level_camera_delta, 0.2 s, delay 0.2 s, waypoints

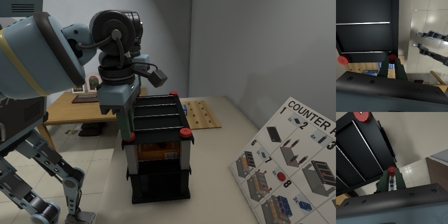R -98 235 341, 1 100 1, -11 1 -99, 17. L -122 235 584, 0 100 0, -99 0 16, 17. Base. Camera 1307, -1 48 88, 100 2 0

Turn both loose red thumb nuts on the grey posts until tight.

R501505499500603500499 L501505500500603500499 B500500500
